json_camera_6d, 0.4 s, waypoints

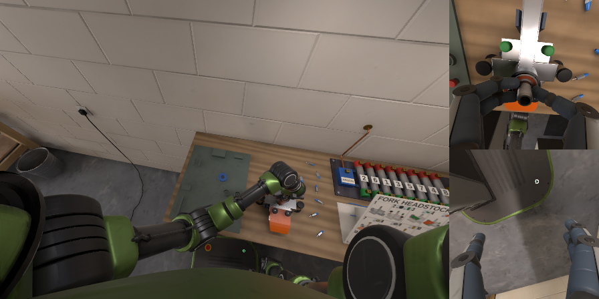R 206 710 957, 3 47 88, 37 -83 42, 126, tips 0 -75 146, 12 74 147, -12 74 147. L 278 221 787, 0 54 84, 98 17 -11, 16, tips 0 18 129, 12 -15 129, -12 -15 129. Base. Camera 1726, 0 -54 -84
{"right": {"position": [0.206, 0.710, 0.957], "rotation": [-0.928, -0.314, 0.201, 0.371, -0.828, 0.421], "gripper": 0.126, "thumb": [0.000, -0.075, 0.146], "index": [0.012, 0.074, 0.147], "middle": [-0.012, 0.074, 0.147]}, "left": {"position": [0.278, 0.221, 0.787], "rotation": [0.203, -0.824, 0.529, 0.979, 0.173, -0.107], "gripper": 0.016, "thumb": [0.000, 0.018, 0.129], "index": [0.012, -0.015, 0.129], "middle": [-0.012, -0.015, 0.129]}, "base": [0.000, 0.000, 0.000]}

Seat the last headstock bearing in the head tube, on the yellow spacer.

{"right": {"position": [0.206, 0.710, 0.957], "rotation": [-0.928, -0.314, 0.200, 0.371, -0.828, 0.420], "gripper": 0.126, "thumb": [0.000, -0.075, 0.146], "index": [0.012, 0.074, 0.147], "middle": [-0.012, 0.074, 0.147]}, "left": {"position": [0.256, 0.189, 0.757], "rotation": [0.203, -0.824, 0.530, 0.979, 0.169, -0.112], "gripper": 0.044, "thumb": [0.000, 0.038, 0.133], "index": [0.012, -0.033, 0.134], "middle": [-0.012, -0.033, 0.134]}, "base": [0.000, 0.000, 0.000]}
